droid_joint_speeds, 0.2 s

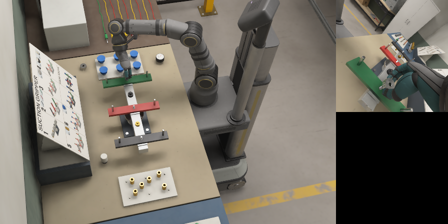R joints 20 13 -1 85 35 97 -112, 421 -34 964, 0 1 -100, -3 100 1, 23, tips 13 22 104, 20 57 105, 5 57 105. Torso joints 390. Base. Camera 602 1211 2491, -17 -54 -82, -97 23 5

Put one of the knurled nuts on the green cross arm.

[0.00, -0.01, 0.00, 0.03, 0.00, -0.02, -0.01, 0.90, 0.000, 0.000, 0.000, 0.000, 0.000, 0.000, 0.000, 0.000, 0.000, 0.000, 0.000, 0.000, 0.00]
